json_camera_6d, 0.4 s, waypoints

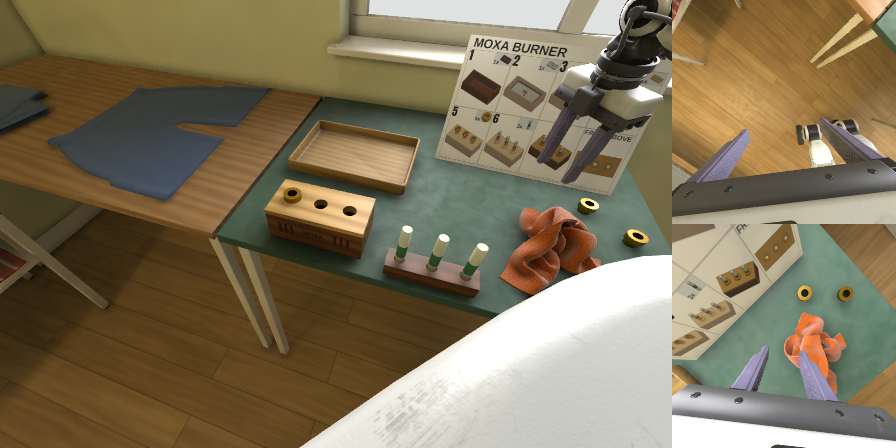R 435 -113 579, 6 64 77, 29 72 -63, 54. L -425 143 242, 0 67 74, 87 -37 34, 128. Base. Head -30 48. Camera 1289, 0 -67 -74
{"right": {"position": [0.435, -0.113, 0.579], "rotation": [0.954, -0.261, 0.147, 0.293, 0.722, -0.627], "gripper": 0.054}, "left": {"position": [-0.425, 0.143, 0.242], "rotation": [-0.502, -0.642, 0.579, 0.865, -0.373, 0.335], "gripper": 0.128}, "base": [0.000, 0.000, 0.000], "head": [-0.525, 0.837]}

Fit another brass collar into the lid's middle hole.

{"right": {"position": [0.570, -0.103, 0.603], "rotation": [0.891, -0.407, 0.202, 0.441, 0.665, -0.603], "gripper": 0.054}, "left": {"position": [-0.424, 0.143, 0.242], "rotation": [-0.502, -0.642, 0.580, 0.865, -0.373, 0.336], "gripper": 0.128}, "base": [0.000, 0.000, 0.000], "head": [-0.525, 0.837]}
